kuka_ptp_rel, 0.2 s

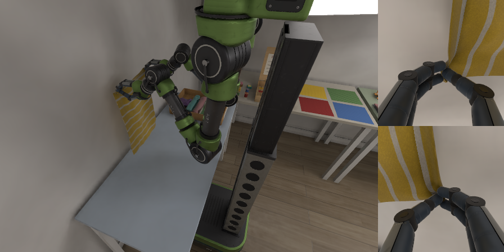R joints -21 -2 141 -13 -100 14, 549 -116 1338, 99 1 -16, 16 0 99, 0, tips 0 -5 146, 12 3 146, -12 5 146. L joints -20 -2 142 -13 -101 14, 547 129 1338, 99 0 -17, -17 -1 -99, 0, tips 0 10 144, 12 -1 146, -12 -2 145. Torso joints 844. Base. Camera -15 699 1760, 28 -70 -66, -93 -36 0

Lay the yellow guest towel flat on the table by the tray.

R: PTP_REL {A1 -0.15, A2 0.12, A3 -0.14, A4 -0.12, A5 -0.03, A6 0.07}
L: PTP_REL {A1 0.23, A2 -0.01, A3 -0.04, A4 0.19, A5 0.07, A6 -0.10}
SET_base({forward -1.8, left -55.3, turn_left -0.02})
